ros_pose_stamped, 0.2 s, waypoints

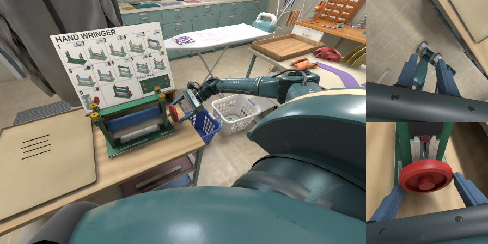R 515 -305 68, 27 78 -56, 95 -15 26, 85. L 333 299 287, 0 2 -100, 46 -89 -1, 32. Base. Head -35 48. Camera 94 -46 548, 55 -39 -74, -58 -82 0
right_pose: {position: {x: 0.5148, y: -0.3052, z: 0.0676}, orientation: {x: -0.630, y: -0.617, z: -0.422, w: 0.209}}
right_gripper: {position: 0.0849}
left_pose: {position: {x: 0.3334, y: 0.2991, z: 0.2872}, orientation: {x: -0.971, y: -0.237, z: -0.002, w: 0.008}}
left_gripper: {position: 0.0320}
base: {forward: 0.0000, left: 0.0000, turn_left: 0.000}
head: {pan: -0.615, tilt: 0.836}

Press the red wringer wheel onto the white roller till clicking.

right_pose: {position: {x: 0.5168, y: -0.2984, z: 0.0689}, orientation: {x: -0.634, y: -0.615, z: -0.422, w: 0.207}}
right_gripper: {position: 0.0754}
left_pose: {position: {x: 0.3341, y: 0.2995, z: 0.2871}, orientation: {x: -0.973, y: -0.231, z: 0.000, w: 0.006}}
left_gripper: {position: 0.0312}
base: {forward: 0.0001, left: 0.0002, turn_left: 0.000}
head: {pan: -0.613, tilt: 0.836}
